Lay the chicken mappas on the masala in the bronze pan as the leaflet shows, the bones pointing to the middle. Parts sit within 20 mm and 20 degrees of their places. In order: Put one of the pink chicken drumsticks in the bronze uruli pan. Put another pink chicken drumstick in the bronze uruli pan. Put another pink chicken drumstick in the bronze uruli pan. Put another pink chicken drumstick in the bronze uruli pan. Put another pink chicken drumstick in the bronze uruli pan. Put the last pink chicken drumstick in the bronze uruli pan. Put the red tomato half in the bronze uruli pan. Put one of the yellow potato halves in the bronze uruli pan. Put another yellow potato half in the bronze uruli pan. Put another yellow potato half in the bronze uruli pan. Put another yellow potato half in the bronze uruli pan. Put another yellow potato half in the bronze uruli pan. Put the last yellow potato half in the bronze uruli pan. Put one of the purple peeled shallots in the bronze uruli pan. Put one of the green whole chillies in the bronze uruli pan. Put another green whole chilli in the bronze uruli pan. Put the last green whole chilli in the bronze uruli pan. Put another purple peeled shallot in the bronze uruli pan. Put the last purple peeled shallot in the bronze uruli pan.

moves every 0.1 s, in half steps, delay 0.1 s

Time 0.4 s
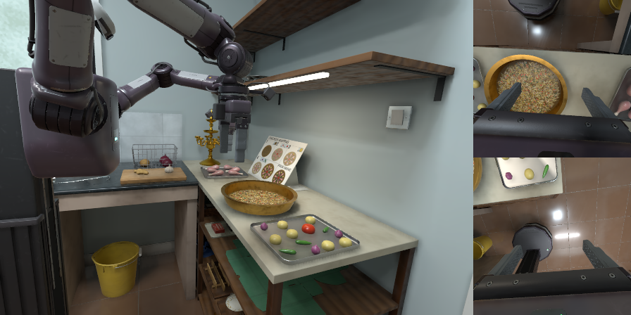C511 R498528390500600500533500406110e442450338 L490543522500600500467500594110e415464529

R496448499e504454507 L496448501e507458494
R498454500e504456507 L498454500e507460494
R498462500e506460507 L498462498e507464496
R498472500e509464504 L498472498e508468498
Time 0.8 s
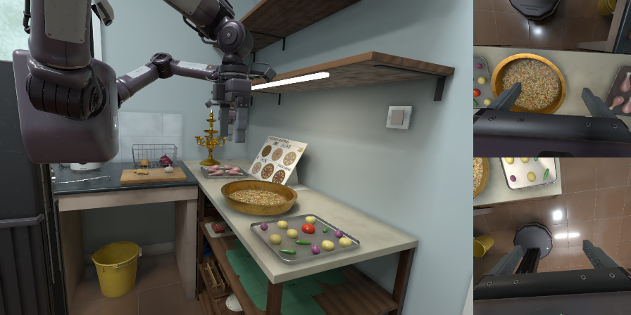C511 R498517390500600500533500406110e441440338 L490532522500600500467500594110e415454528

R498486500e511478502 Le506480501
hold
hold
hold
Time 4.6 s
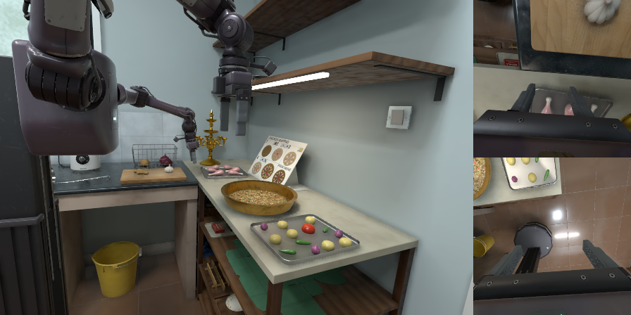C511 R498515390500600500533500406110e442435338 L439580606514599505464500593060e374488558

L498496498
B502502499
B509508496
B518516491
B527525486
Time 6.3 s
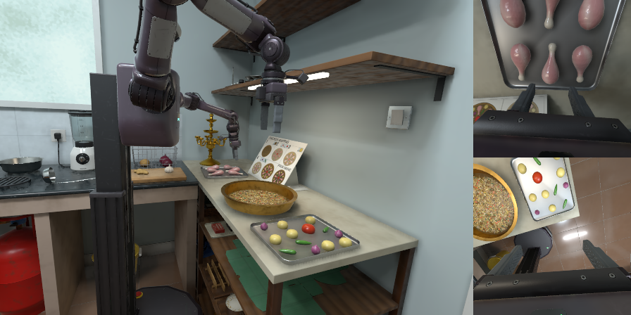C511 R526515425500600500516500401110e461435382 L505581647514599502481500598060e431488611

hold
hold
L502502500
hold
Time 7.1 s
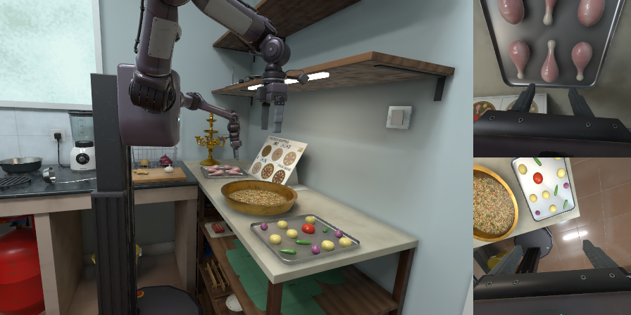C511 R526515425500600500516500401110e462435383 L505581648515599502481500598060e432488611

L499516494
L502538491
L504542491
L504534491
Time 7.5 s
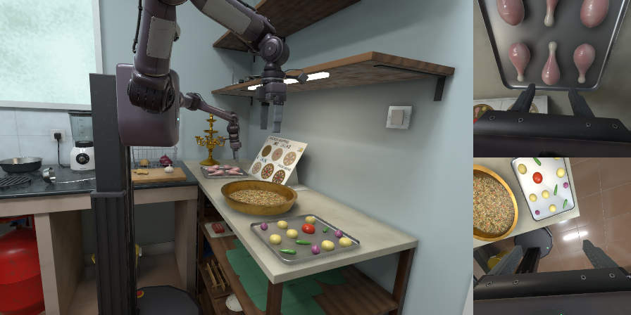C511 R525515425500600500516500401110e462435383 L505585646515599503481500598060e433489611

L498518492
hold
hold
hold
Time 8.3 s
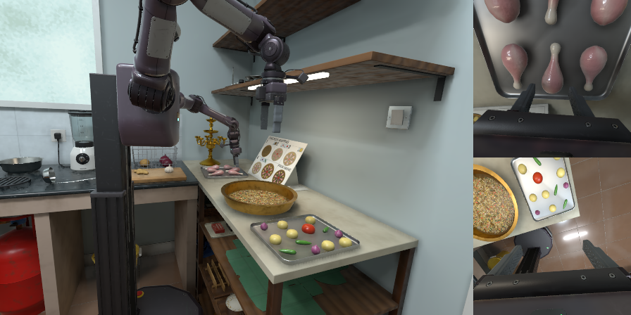C511 R525515425500600500516500401110e462435383 L506594646515599503481500598060e437492610

L497530497502498500496
L497520497
L498508498
L498502498500500500497
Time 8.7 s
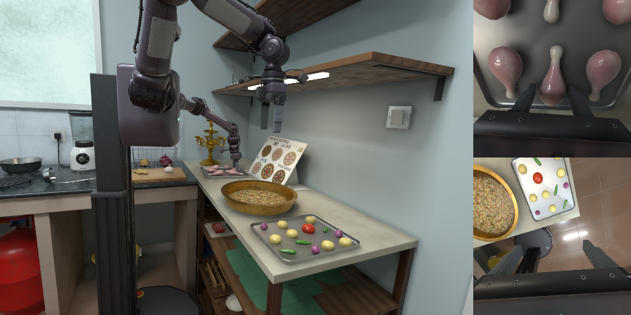C511 R525515425500600500516500401110e462435383 L506602646515599503480500598056e439495610

L500498498
L500496498500502500497
hold
L497498497500500500497
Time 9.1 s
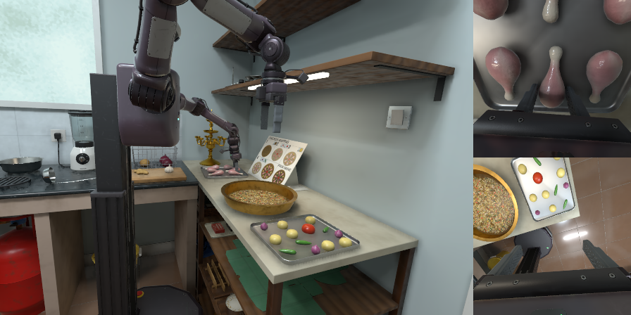C511 R525515425500600500516500401110e462435383 L506602646514599503480500598050e440496609

L497498497
L500496498500500500497
L500496498
L497498497500500500497
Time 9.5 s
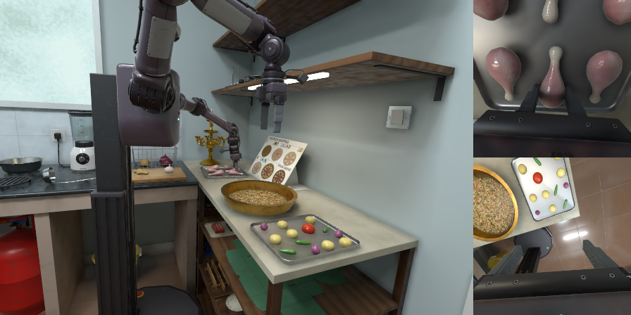C511 R525515425500600500516500401110e462435383 L506602646514599503480500598044e440496609

L497498497
L498496498
L498484498500500500497
L500468498
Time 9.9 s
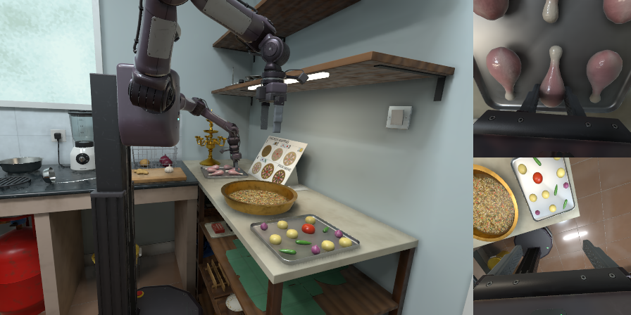C511 R525515425500600500516500401110e462435383 L506602646514599503480500598042e440496609

L499452496
L497446497
L497464497
hold
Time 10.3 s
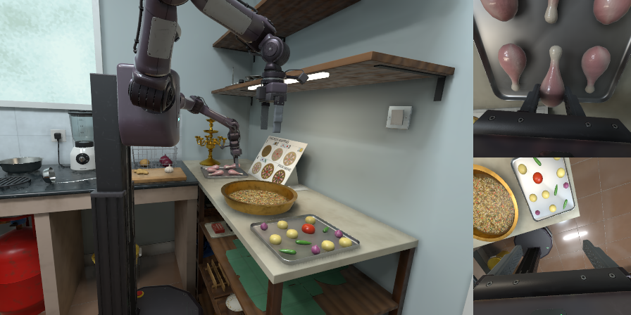C511 R525515425500600500516500401110e462435383 L506593646514599503480500598041e436493610

hold
L500498498
L499494496
L499478488e498488500
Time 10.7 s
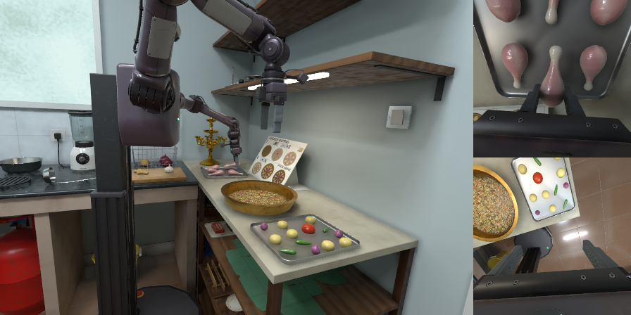C511 R526515425500600500516500401110e462435383 L506592646514599503480500598041e436492611

L503462475502502500500e492482502
L507458449502510500500
L512464426500520500500
L518478406500526500500
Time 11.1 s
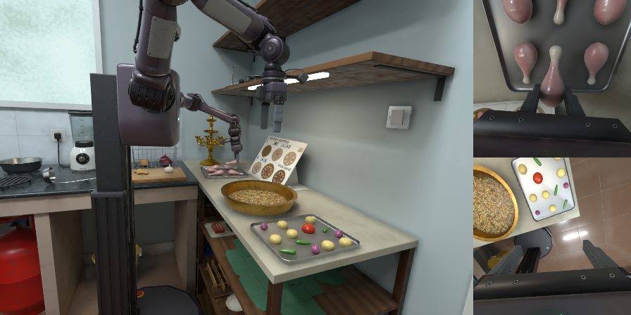C511 R525514425500600500516500401110e462435383 L508586640515599503483499599041e433489611

L522488397500526500500
L521496393498526500500
L520498391498526500500e527492492
L520498391500526500500e529488493
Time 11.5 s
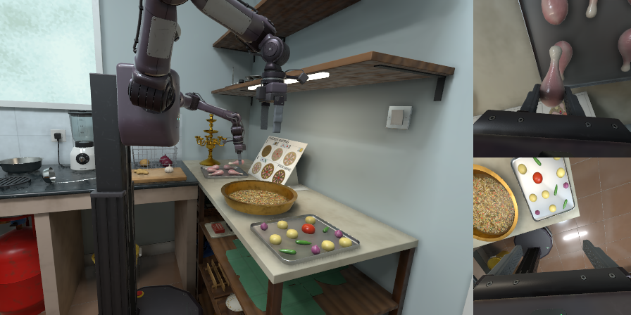C511 R525515425500600500516500401110e462435383 L512583619515599500503500600041e432489611

L520496391500526500500
L519498393500526500500
L521498393500526500500
L521498393498526500500
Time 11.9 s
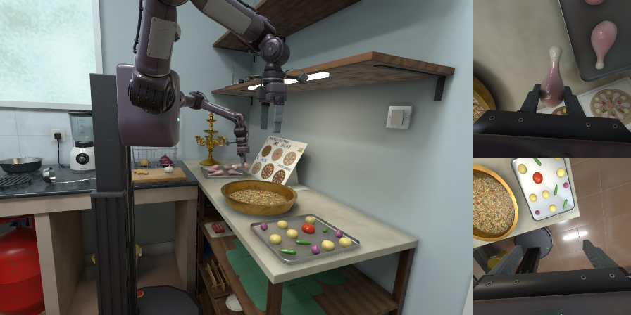C511 R525515425500600500516500401110e462435383 L517583595514599497523499597041e439487610

L521498393498526500500e558492477
L521498393500526500500e561490472
L521498393500526498500e562496467
L519498395500526500500e563498463
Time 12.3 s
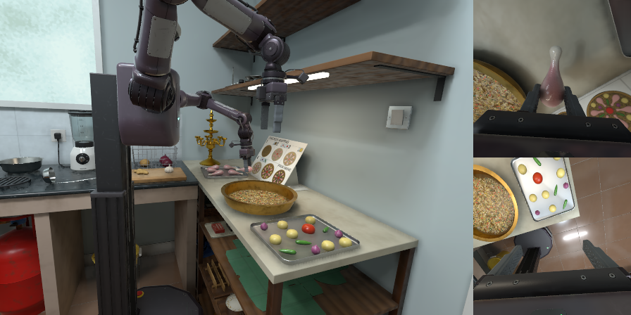C511 R526515425500600500516500401110e462435383 L523583572513599494542500591041e451486605

L519496393500526500500e569498454
L519498393500526500500e565500453
L519498395500526500500e564500447
L519498395500526500500e564500438
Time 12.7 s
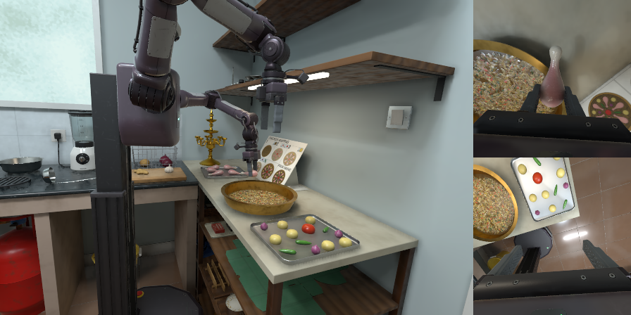C511 R526515425500600500516500401110e462435383 L528583548512599492559500581041e465485596

L521498395500526498500e561500433
L519498395498526500500
L519496395498526500500
L519498395500526498500
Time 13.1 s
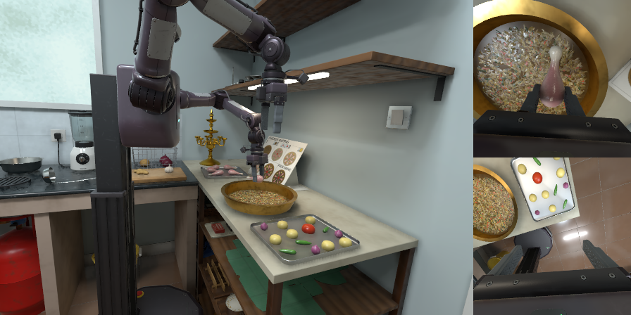C511 R526515424500600500516500401110e461436383 L533584525510599489574500567041e478486582

L519500395500526498500
L520500397500526500500e541504407
L518504400500526500500e534502398
L518524406500524500500
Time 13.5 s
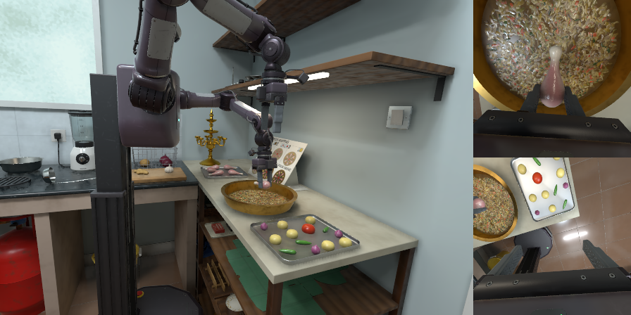C511 R526515424500600500516500401110e461435383 L538584501507599488586500551041e488487563

L515546419500522498500
L507556449
L502556481500504498500
L500542498
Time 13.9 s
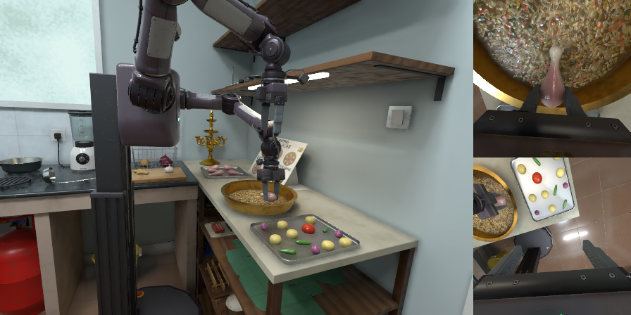C511 R526515424500600500516500401110e461435383 L541593484505599487593500538041e493493545

L498524502498500500513
L498510502
hold
hold
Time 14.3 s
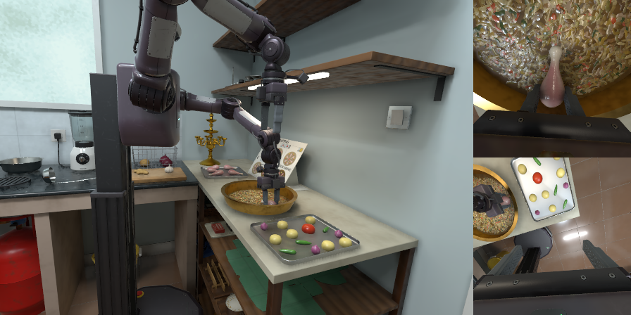C511 R525515425500600500516500401110e461435383 L542599483505599486593500537041e493497543

hold
hold
hold
R497498503
hold
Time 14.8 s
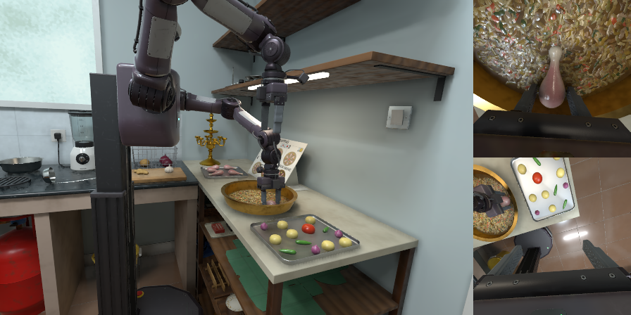C511 R526515424500600500516500401110e461435383 L542599483505599486593500537054e493497543

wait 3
L497498505
hold
hold
L497498503
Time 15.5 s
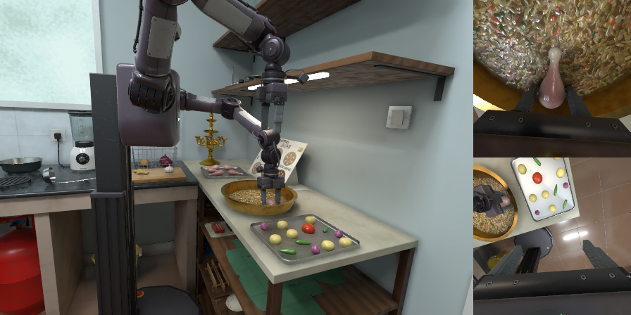C511 R526515424500600500516500401110e462435383 L542599484505599486593500537054e493497543

hold
L496496501
L496480501
L498458502
L497434507
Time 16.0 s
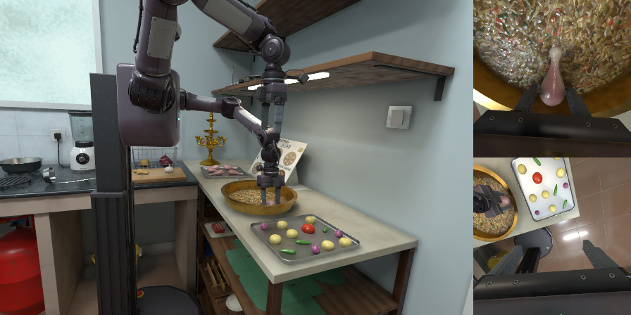C511 R526515424500600500516500401110e462435383 L542596484505599486593500537054e493496544

L493420514502504500500e500446518
L484442547502518500500
L473474582502530502506
L468496602502536502500
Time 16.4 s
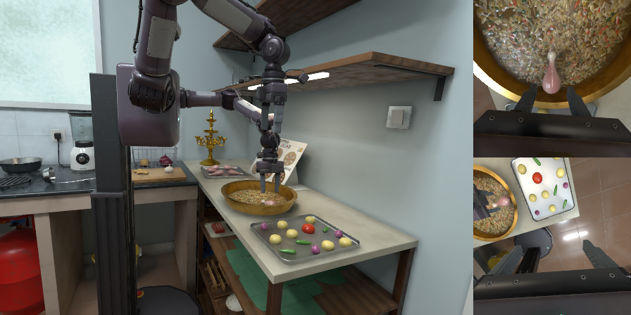C511 R525515424500600500516500401110e462435383 L539583491504599487596500529054e492486550

L466500604502538502500
L466500604502538502500e472474568
L468498602504538501500
L467498600504538499500
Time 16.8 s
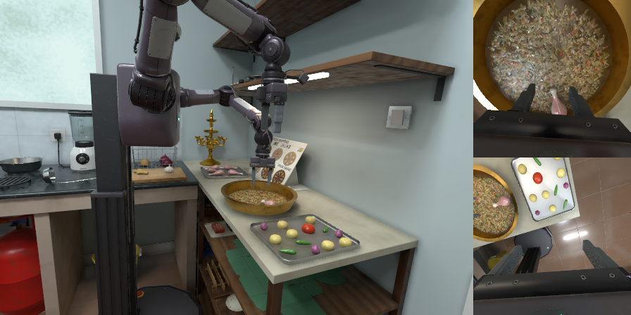C511 R526515425500600500516500401110e462435383 L533583513500599488600500500060e486481568

L467498600502538500500
L468498602502536500500
L468500602504536499500e459500556
L468500602504538499500e455512557
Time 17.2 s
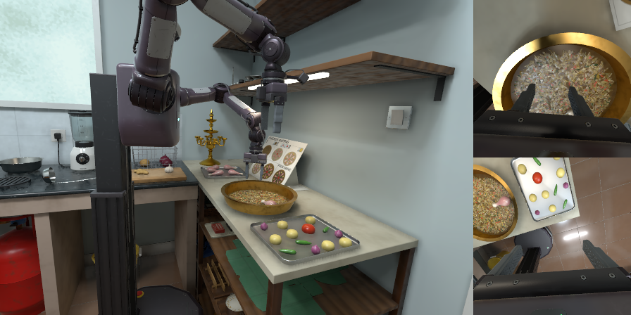C511 R526515424500600500516500401110e461435383 L526583535498600491596499472060e477477581

L468500602504538499500e453508554
L469498601504538499500e452512550
L469498601504538499500e452512544
L467500600504538499500e448514542
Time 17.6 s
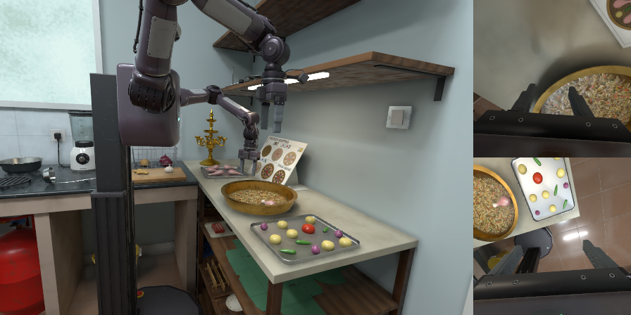C511 R526515425500600500516500401110e462435383 L519583558496600494584500446060e466479594

L467498600502538498500e445510539
L469498599502538498500e450506532
L471498601503538497500e449514530
L469500601503538497500
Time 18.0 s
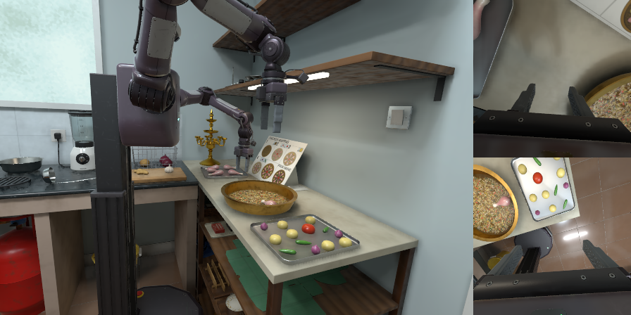C511 R525515425500600500516500401110e461435383 L513583577496600496568499426060e453481603

L467500600503538497500
L471498599502538498500
L471498599502538498500e458516516
L471498599502538498500e462514513
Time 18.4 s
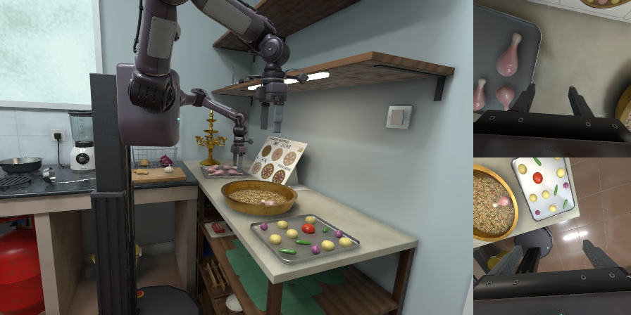C511 R525515425500600500516500401110e462435383 L506583602498600498541500409060e441483609

L468500595502538498500
L474504586502534498500
L477512573502528498500
L485524542502518498500
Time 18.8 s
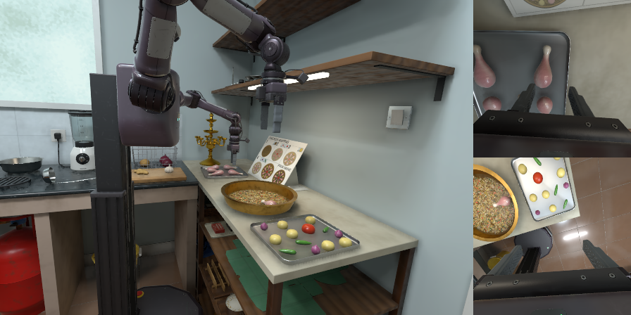C511 R525515425500600500516500401110e462435383 L500584622500600499516499401060e433485611

L495532513e508518500
L498522498e510518498
L499506496
hold
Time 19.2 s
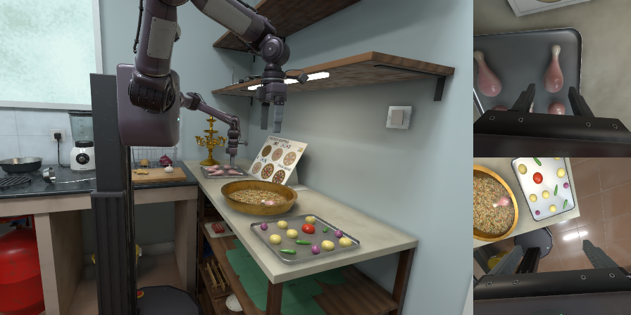C511 R526515425500600500516500401110e462435383 L498590626500600500510500401060e433488611

hold
hold
hold
L499498496
L501498494
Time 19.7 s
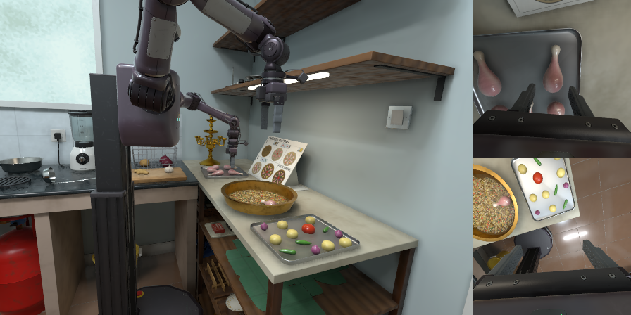C511 R525515425500600500516500401110e462435383 L498590626500600500510500401060e432488611

hold
hold
hold
L498518498
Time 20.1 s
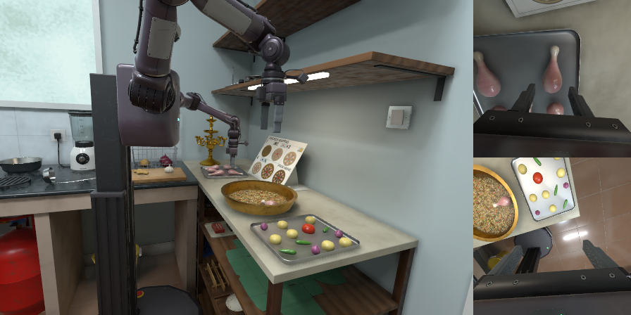C511 R526515425500600500516500401110e462435383 L499590626500600500510500401060e433488611

L500538498
L500544498
L500542498500500500497
L498532498500500500496e518518496
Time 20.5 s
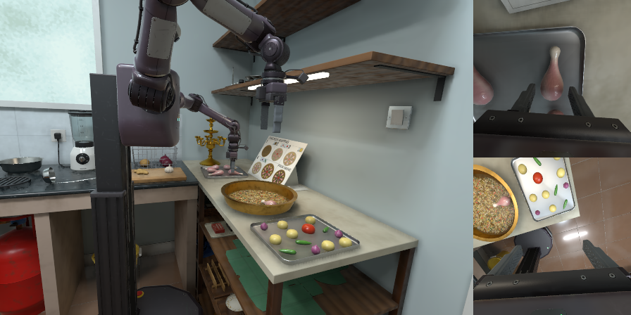C511 R526515425500600500516500401110e462435383 L499598626500600500510500401060e436490611

L497520497e510518498
L496508499502498500497e503508497
L498500498
L500498498500500500497
